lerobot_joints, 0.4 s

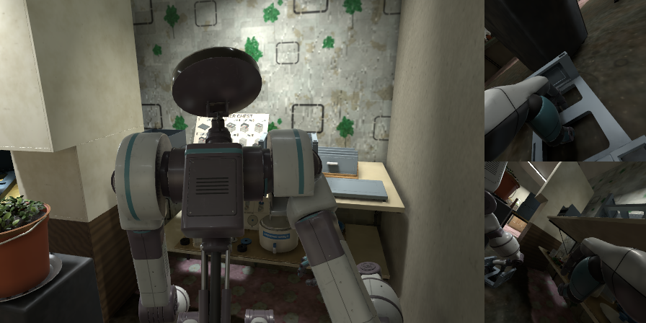R joints -4 13 30 123 108 -62 -88, 379 -298 481, 45 47 -76, 53 54 65, 19, tips 21 38 153, 30 78 154, 6 77 154. L joints 47 1 4 53 -28 -83 137, 507 352 28, 1 0 -100, 65 -76 0, 43, tips 22 -27 153, 29 -90 155, 6 -90 155. Torso joints 181. Base. Camera -726 -71 1253, 96 1 -27, 0 -100 -3
{"right_j1.pos": -4.1, "right_j2.pos": 13.2, "right_j3.pos": 30.1, "right_j4.pos": 123.4, "right_j5.pos": 108.0, "right_j6.pos": -62.1, "right_j7.pos": -87.8, "right_grip.pos": 16, "right_thumb_x.pos": 21.4, "right_thumb_y.pos": 38.4, "right_thumb_z.pos": 152.8, "right_index_x.pos": 29.6, "right_index_y.pos": 77.6, "right_index_z.pos": 154.3, "right_middle_x.pos": 6.1, "right_middle_y.pos": 77.2, "right_middle_z.pos": 154.5, "left_j1.pos": 47.0, "left_j2.pos": 1.1, "left_j3.pos": 3.5, "left_j4.pos": 52.9, "left_j5.pos": -28.4, "left_j6.pos": -83.4, "left_j7.pos": 136.6, "left_grip.pos": 36, "left_thumb_x.pos": 21.7, "left_thumb_y.pos": -26.5, "left_thumb_z.pos": 153.2, "left_index_x.pos": 29.3, "left_index_y.pos": -90.3, "left_index_z.pos": 154.8, "left_middle_x.pos": 5.5, "left_middle_y.pos": -89.9, "left_middle_z.pos": 154.9, "t1.pos": 180.9, "forward.pos": 0.0, "left.pos": 0.0, "turn_left.pos": 0.0}

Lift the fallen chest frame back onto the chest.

{"right_j1.pos": -4.1, "right_j2.pos": 13.2, "right_j3.pos": 30.1, "right_j4.pos": 123.4, "right_j5.pos": 108.0, "right_j6.pos": -62.1, "right_j7.pos": -87.8, "right_grip.pos": 15, "right_thumb_x.pos": 21.3, "right_thumb_y.pos": 38.5, "right_thumb_z.pos": 152.8, "right_index_x.pos": 29.6, "right_index_y.pos": 77.6, "right_index_z.pos": 154.3, "right_middle_x.pos": 6.1, "right_middle_y.pos": 77.3, "right_middle_z.pos": 154.5, "left_j1.pos": 46.9, "left_j2.pos": 1.1, "left_j3.pos": 3.6, "left_j4.pos": 53.0, "left_j5.pos": -28.3, "left_j6.pos": -83.4, "left_j7.pos": 136.6, "left_grip.pos": 30, "left_thumb_x.pos": 21.7, "left_thumb_y.pos": -31.5, "left_thumb_z.pos": 153.2, "left_index_x.pos": 30.3, "left_index_y.pos": -84.3, "left_index_z.pos": 154.8, "left_middle_x.pos": 5.5, "left_middle_y.pos": -83.9, "left_middle_z.pos": 154.9, "t1.pos": 180.9, "forward.pos": 0.1, "left.pos": 0.1, "turn_left.pos": 0.0}
